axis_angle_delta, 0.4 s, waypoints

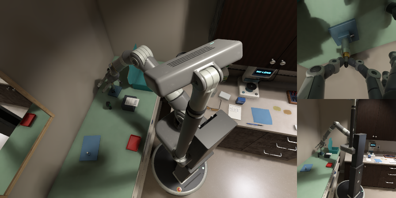R 801 165 1017, 43 16 -89, -22 97 7, 6, tips 0 -17 175, 30 115 164, 0 13 177, -30 115 165. Base. Camera -179 373 2153, 46 -27 -85, -59 -80 -7

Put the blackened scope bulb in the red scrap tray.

position: -0.5 0.1 2.8; rotation: -0.42 0.09 0.90 0.5; gripper: 0.0; thumb: 0.0 0.9 -0.4; index: 0.0 -1.3 0.8; middle: 0.0 -1.6 -0.7; ring: 0.0 -1.3 0.8
base: 0.0 0.0 0.0
